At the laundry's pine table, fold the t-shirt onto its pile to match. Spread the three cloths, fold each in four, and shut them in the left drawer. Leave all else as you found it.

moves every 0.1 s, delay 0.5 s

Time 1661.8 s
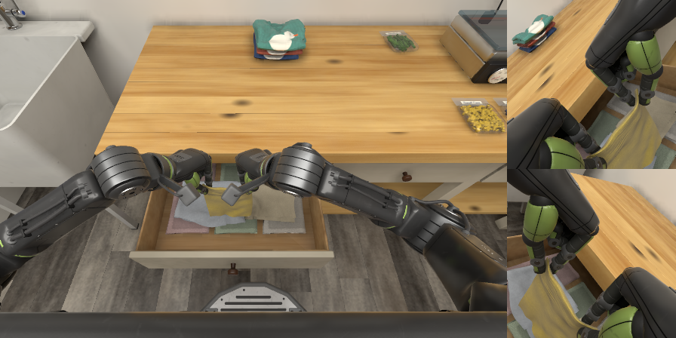C557 R495625316488599498453496588000t515536625i517552626m507545562r490543556l478542551e582608281 L473625315512599498454504411000t516463625i517447626m506455563r490457556l478458551e390602260 E500556

R490513490 L490513490
R490513491 L490513491
R491513491 L490513491
R491513490 L490513491
R491513490 L490512490
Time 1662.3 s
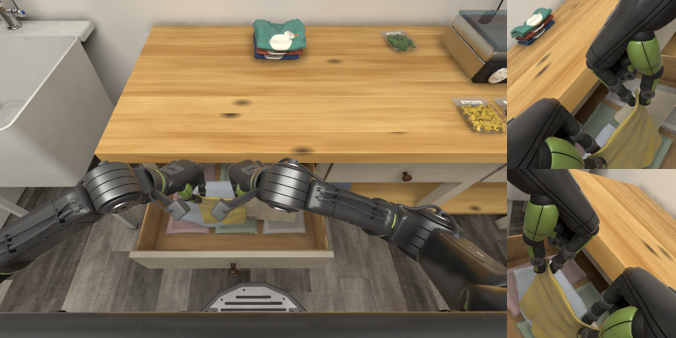C557 R490631312488599498453495588000t515536625i516552626m507545562r490543556l478542551e580611280 L468631312512599498454504411000t516463625i517447626m506455563r490457556l478458551e385600253 E500556

R491513491 L490512490
R491512492 L491511491
R493509493 L493510493
R495507494 L494508495
R497505495 L496505496
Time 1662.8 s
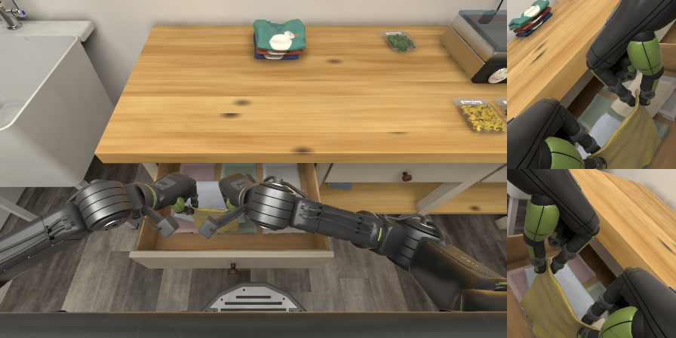C557 R485637307488599499453495588000t515536625i517552626m507545562r490543556l478542551e576615277 L463637307512599498454504411000t516463625i517447626m506455563r490457556l478458551e380596245 E500556

R499503497 L498502497
hold
hold
hold
hold
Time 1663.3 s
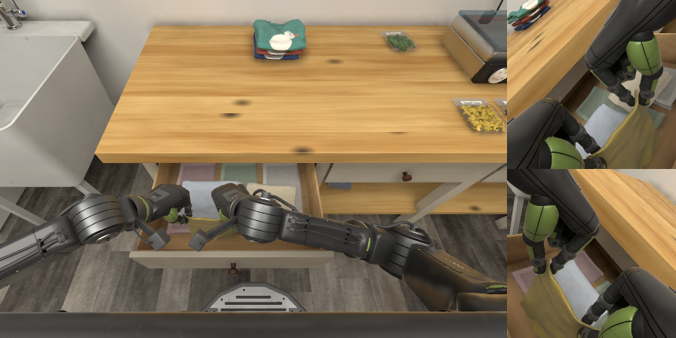C557 R481642304488599499453495588000t515536625i517552626m507545562r490543556l478542551e572618274 L459642304513599498454504411000t516463625i517447626m506455563r490457556l478458551e377592240 E500556

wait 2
L500501499
R501502499 L500503499
R501505498 L500505498
R501509498 L500508498
R501511498 L500511498
R501513498 L501513498
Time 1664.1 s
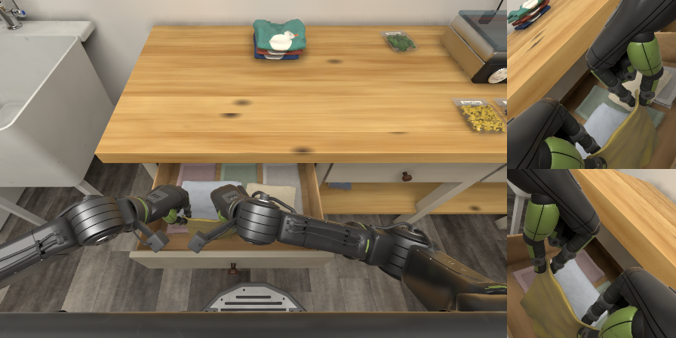C557 R480643304488599499453495588000t515536625i517552626m507545562r490543556l478542551e572618274 L458643304513599498454504411000t516463625i517447626m506455563r490457556l478458551e377592239 E500556

R501514498 L500513498
R501513498 L500512498
R501511499 L500511498
R501510499 L500510498
R501508499 L500507499
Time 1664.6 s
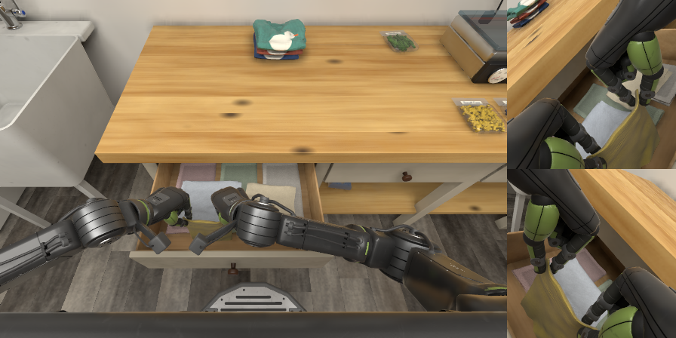C557 R480646304488599499453495588000t515536625i517552626m507545562r490543556l478542551e572619272 L458646304513599498454504411000t516463625i517447626m506455563r490457556l478458551e377593238 E500556

R501506501 L500505502501500500500
R501504505501500500500e502496506 L500504505502500500500
R501503509502500500500 L500503508502500500500
R502502512502500500500 L500502511502500500500
R501503512502500500500 L500503512502500500500
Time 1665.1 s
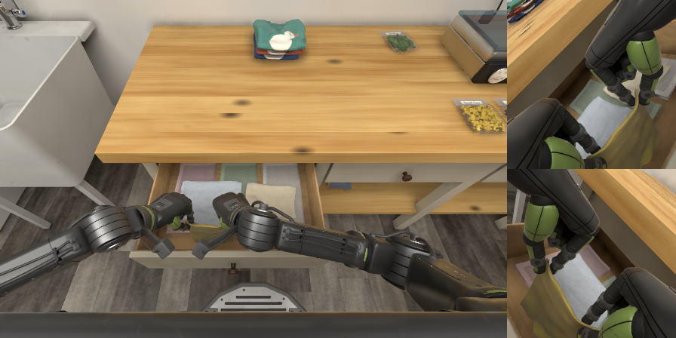C557 R480652303488599499453495588000t515536625i517552626m507545562r490543556l478542551e573620270 L458652303513599498454504411000t516463625i517447626m506455563r490457556l478458551e379595237 E500556

R501503512502500500500 L500503512502500501500
R501503511502500500500 L500503511502500501500
R501503511503500500500 L500503510503500500500
R501504510 L500504509
R501504510502500500500 L500504509502500500500
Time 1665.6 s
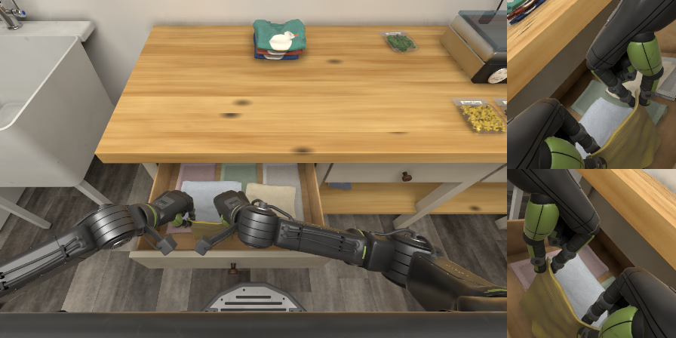C557 R480654307488599500453494588000t515536625i517552626m507545562r490543556l478542551e574619271 L458654307513599501454507412000t516463625i517447626m506455563r490457556l478458551e380597238 E500556

R501504509502500500500 L500504508502500501500
R501503507502500500500 L500504507502500500500
R501502505502500500500 L500503505502500500500
R501501503 L500502502
hold
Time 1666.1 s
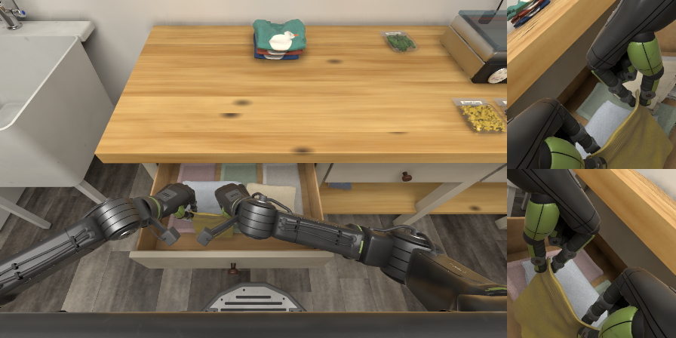C557 R480656314488599504453491588000t515536625i517552626m507545562r490543556l478542551e573619272 L458656314513599504454510412000t516463625i517447626m506455563r490457556l478458551e382600240 E500556

L500500499
hold
hold
hold
R501501500 L500501500
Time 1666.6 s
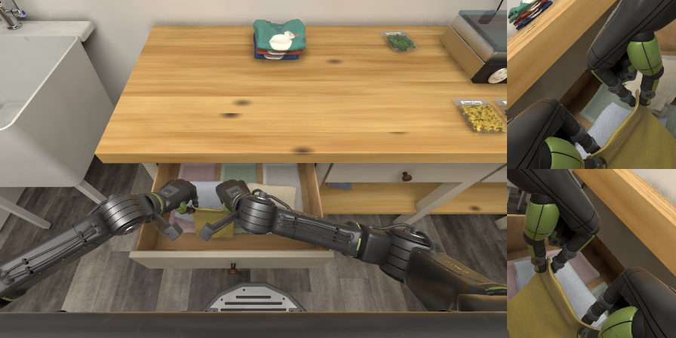C557 R480658317488599507453488587000t515536625i516552626m507545562r490543556l478542551e573618273 L458658317513599507454512412000t516463625i517447626m506455563r490457556l478458551e383601241 E500556

R501501502 L500501502
R501502505501499500500 L499502504501500500500
R501503507502499500500 L499503506
R501504509502500500500 L500504508502500501500
R501504510 L500505509
R501505510502500500500 L500505509502500500500
R501505509e498496507 L499505509
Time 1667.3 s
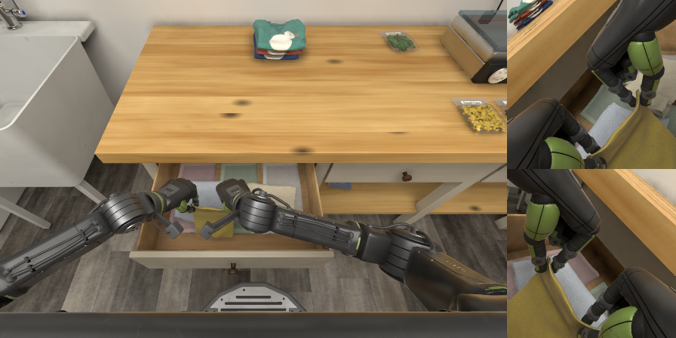C557 R480658319488599507453488587000t515536625i516552626m507545562r490543556l478542551e573618273 L458658319513599507454512412000t516463625i517447626m506455563r490457556l478458551e384602242 E500556

R501506508502500500500e498496507 L499506509502500500500
R501506508502500500500 L500506509
R501506508502500500500 L500506508502499500500
R501506508502500500500 L500506507
R501507508502500500500 L499508506502500501500
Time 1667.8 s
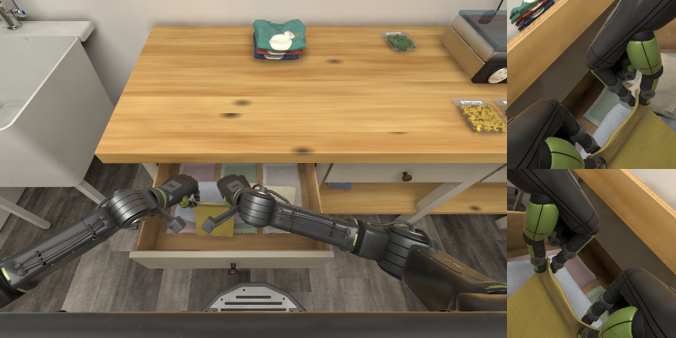C557 R480661324488599510452485587000t515536625i516552626m507545562r490543556l478542551e572618274 L458661324513599510453515413000t516463625i517447626m506455563r490457556l478458551e386604243 E500556

R501508508 L500508507
R501509507501500500500 L500509507502500500500
R501509506502500500500 L499509506
R501509506502500500500 L499509506502500500500
R501509506502500500500 L500509506
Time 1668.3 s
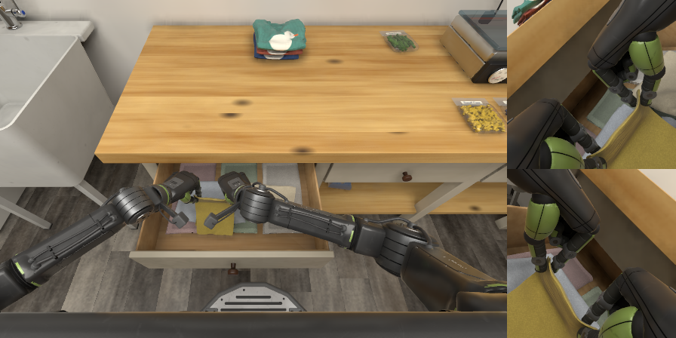C557 R480664329488598513452483586000t515536625i516552626m507545562r490543556l478542551e571617275 L458664329513598513454517413000t516463625i517447626m506455563r490457556l478458551e388606245 E500556

R501510506 L500509506502500501500
R501510506502500500500 L499509506
R501509507 L499509506502500500500
R502509507502500500500 L500509507502499500500
R502509507502500500500 L500509507502499500500
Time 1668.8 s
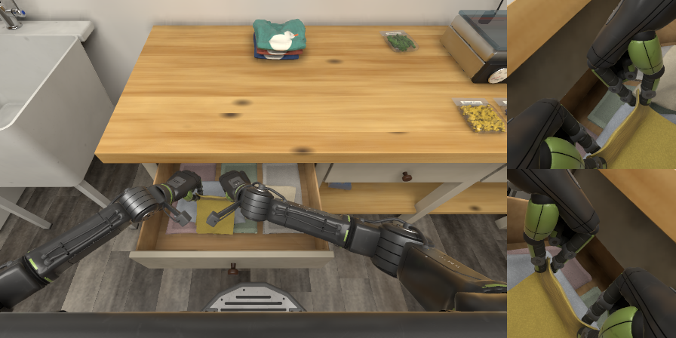C557 R480669333488598515453481586000t515536625i516552626m507545562r490543556l478542551e570618275 L458669333513598516454520414000t516463625i517447626m506455563r490457556l478458551e391608247 E500556

R501509506502500500500 L499509506502500500500
R501508506502500500500 L499509506502500501500
R501509506502500500500 L499508506502500501500
R502508506502500500500 L500507506502500500500
R501506505502500500500 L499506505502500500500
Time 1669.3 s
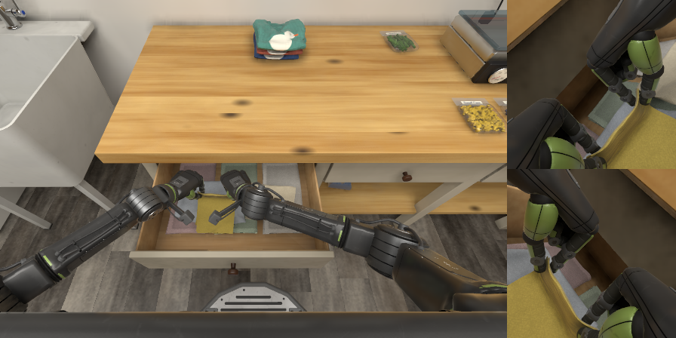C557 R480674337487598518452478585000t515536625i516552626m507545562r490543556l478542551e567618275 L458674337513597518454522414000t516463625i517447626m506455563r490457556l478458551e394611248 E500556

R501504504 L499505503
R502503502 L499503501
L500501500
hold
hold
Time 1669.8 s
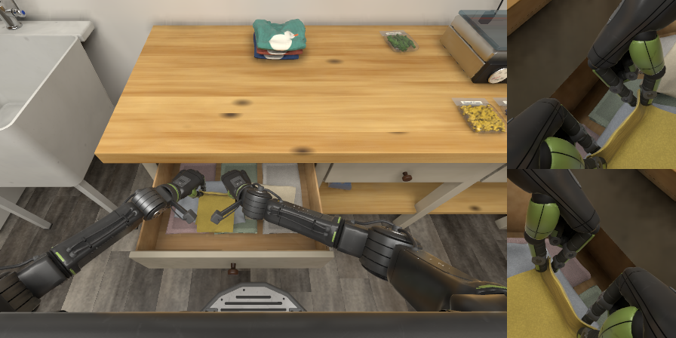C557 R480678341487597521452475584000t515536625i516552626m507545562r490543556l478542551e565619274 L458678341513597521454525415000t516463625i517447626m506455563r490457556l478458551e397613250 E500556

hold
R501501500 L499501499
R501502501 L499502500
R502503502 L500502501
R502503502 L500503501
R502503502 L500504501
R501503502 L499504502
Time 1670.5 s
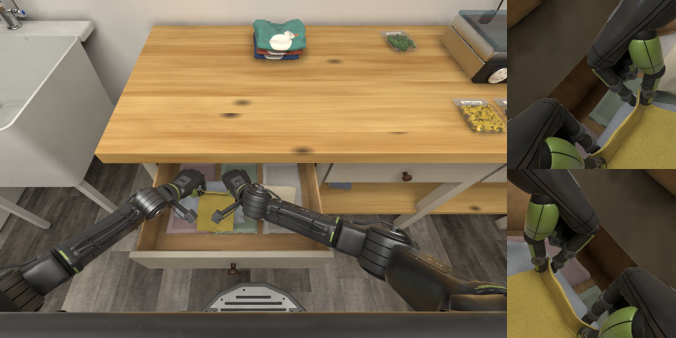C557 R480679342487597522452475584000t515536625i516552626m507545562r490543556l478542551e564619274 L458679342513597522453525415000t516463625i517447626m506455563r490457556l478458551e398613251 E500556

R501503501
R501502501 L499501500
L500501499
hold
hold
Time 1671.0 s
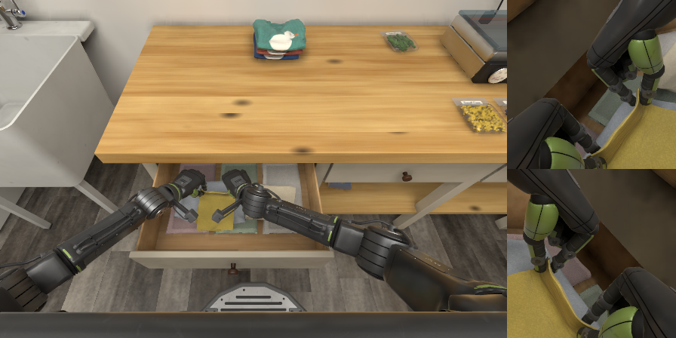C557 R480681343487597522452475584000t515536625i516552626m507545562r490543556l478542551e563619274 L458681343513597522453526415000t516463625i517447626m506455563r490457556l478458551e399613252 E500556

hold
Rt502518494i503483493m500500501r500500501 Lt501481493i503518493m500500501r499500501
Rt501508497i501495498m500499505r500498503l501498502 Lt500492496i501506497m500501505r500502503l501502502
Rt500496499i498509499m500498510r500499505l500499504 Lt500505499i499490500m500499507r500502505l500501504
Rt499491499i497514499m499500508r500499505l500499505 Lt500510499i499487499m500501509r500502508l500502505
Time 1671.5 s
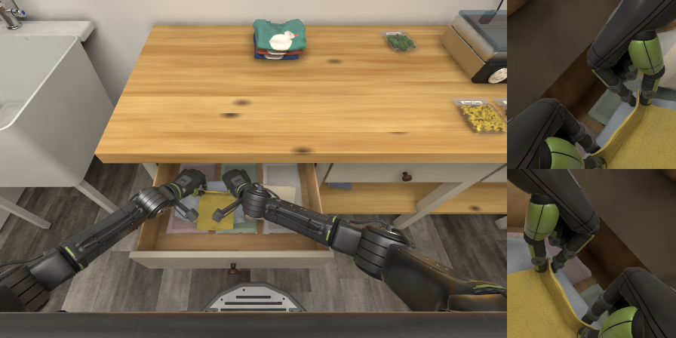C557 R480682344487597522452475584000t515536625i517552626m507545563r490543556l478542551e562619274 L458682344513597522453525415000t516463625i517447626m506455563r490457556l478458551e399614253 E500556

Rt499490500i498514499m499500506r500499504l500499504 Lt499511500i499487499m500502505
Rt500494500i499508500m500500502r500500502l500500502 Lt499507500i499493500m500501504r500500504l500500502
Rm500500501r500500502l500500502 Lt500502500i500498500r500500502l501500502
Ri500500501m500500501r500500502 Li500501500
Rr500500502l501500502 Ll500500502
Ri500499500r500500502 Ll500500502
hold
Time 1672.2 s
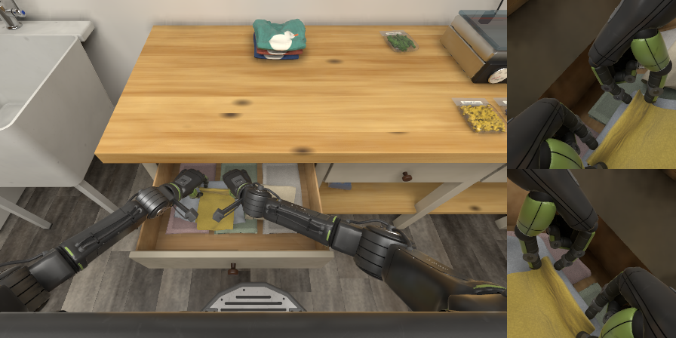C557 R480682344487597522453475584010t515529624i515564625m506544573r490541562l478540556e562619274 L458682344512597522453525415010t515471624i515435625m506457573r490460564l478461556e399613253 E500556

Rr500499501l500499501
hold
hold
hold
hold
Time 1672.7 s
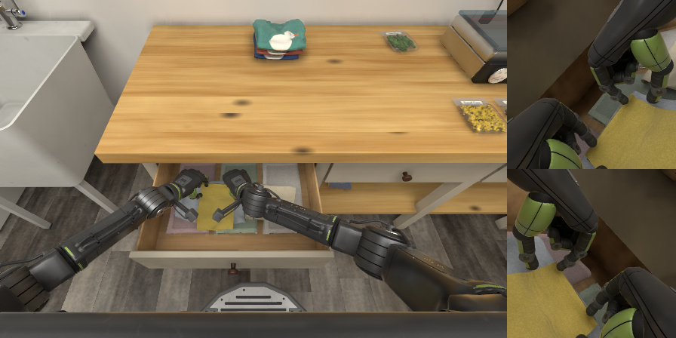C557 R480682344487597522452475584014t515527624i515567626m506544574r490541565l479540559e562619274 L458682344512597522453525415013t515473624i515433625m507457574r490460566l478461559e399613253 E500556

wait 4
R502500499
L502499498
hold
hold
hold
R501499500501500500500 L501500500501500500500
R501499502 L501500502
R500499504 L501499504
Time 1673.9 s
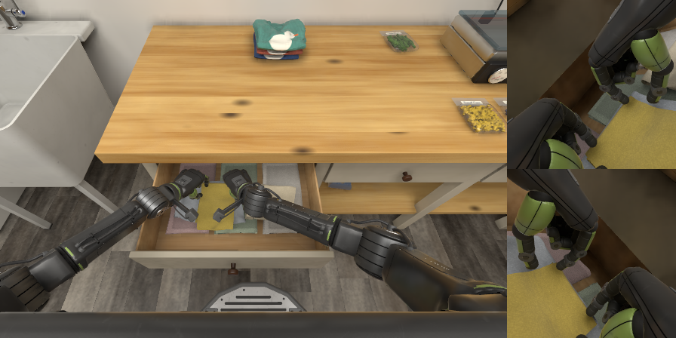C557 R480682344487597522452475584013t515527624i515566625m506544574r490540566l478539560e562619274 L458681344512597522453525415013t515473624i515433625m507457574r490460566l479461560e399614253 E500556

R500499505501500500500 L501498505501500500500
R500498505 L501498505
R501497503501500500500 L501497503501500500500
R501496501 L501495501
R501495499e500496507 L500494499
R501493498e501495508 L500493498
R501491498 L501492498
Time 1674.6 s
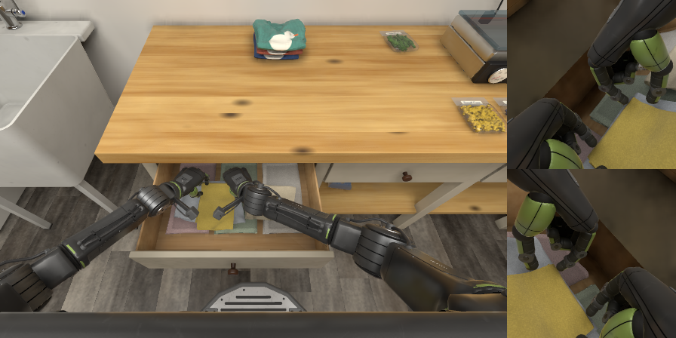C557 R480681346488596523452474584013t515527624i515566625m506544574r490540566l478539560e562619275 L458681346513596523454526416013t515473624i515434625m507457574r490460566l479461560e400614254 E500556

R500491499 L501491498
R500492498 L501492498
R501494498 L501494498
R501496499 L501496498
R501498499
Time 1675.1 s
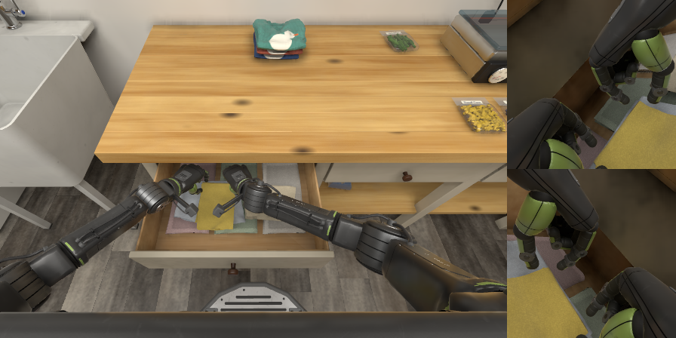C557 R481679347488596524452473584013t515527624i515566625m506544574r490540566l478539560e563618277 L458679347513596524454527416013t515473624i515434625m507457574r490460566l479461560e399613255 E500556

L501499498
hold
hold
R500497494 L501499494
R500493489499500500500 L502497489499500500500
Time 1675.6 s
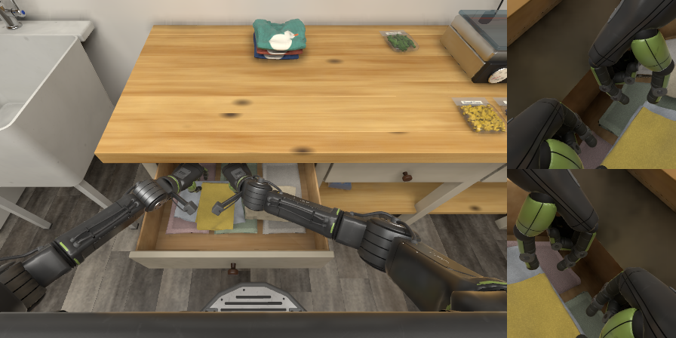C557 R480675347488596524452473584013t515527624i515566625m506544574r490540566l478539560e564617277 L458675347513596524454527416013t515473624i515434625m507457574r490460566l479461560e398612254 E500556

R501488482497500500500 L503493482497500500500
R501485476496500500500 L503490477496500500500
R501484473495500500500 L501488472495500500500
R500485472495500500500e509497501 L501486472495500500500e487490495
R500489475495500500500 L500483475495500500500
R500493478495499500500 L499482477495500501500
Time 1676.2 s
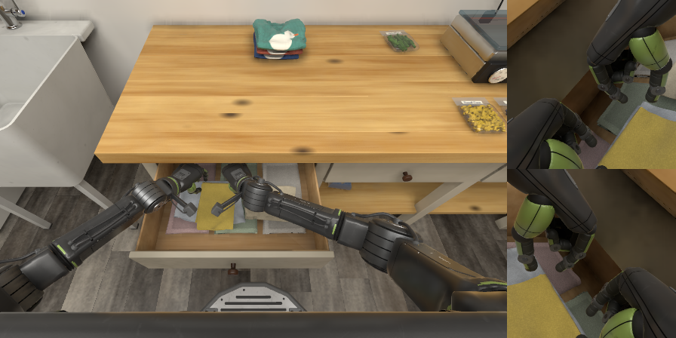C557 R481674345488596523453474584013t515527624i515566625m506544574r490540566l478539560e565617277 L458674344513596523454527415013t515473624i515434625m507457574r490460566l479461560e397612252 E500556

R499497482496496498500 L497480480496500502500
R499500484497493497500 L494478483497500502500
R498501486498492497500 L491475484498500502500
R498503487498492497500 L489474485498500503500
R498503488498492497500 L487471487498500503500
